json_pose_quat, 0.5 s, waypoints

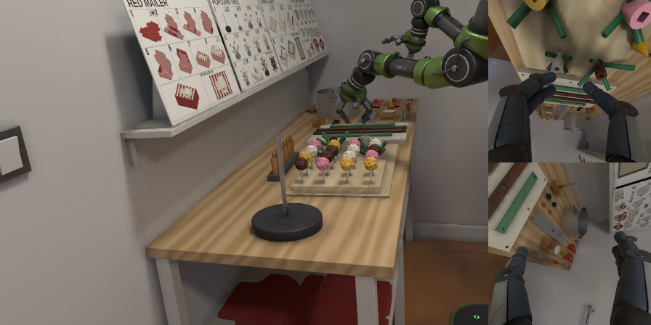R 459 -508 307, 68 -52 -52, 41 -32 86, 126, tips 0 -75 146, 12 74 147, -12 74 147. L 550 -156 139, 8 -45 -89, 98 18 0, 40, tips 0 29 146, 12 -28 147, -12 -28 147. Base. Camera 185 1442 507, 44 -85 -29, -90 -42 -12
{"right": {"position": [0.459, -0.508, 0.307], "rotation": [0.440, 0.781, 0.385, 0.219], "gripper": 0.126, "thumb": [0.000, -0.075, 0.146], "index": [0.012, 0.074, 0.147], "middle": [-0.012, 0.074, 0.147]}, "left": {"position": [0.550, -0.156, 0.139], "rotation": [0.180, 0.620, 0.748, -0.152], "gripper": 0.040, "thumb": [0.000, 0.029, 0.146], "index": [0.012, -0.028, 0.147], "middle": [-0.012, -0.028, 0.147]}, "base": [0.000, 0.000, 0.000]}

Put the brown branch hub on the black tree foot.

{"right": {"position": [0.458, -0.508, 0.307]}, "left": {"position": [0.549, -0.156, 0.139], "gripper": 0.041}, "base": [0.084, -0.060, 0.060]}
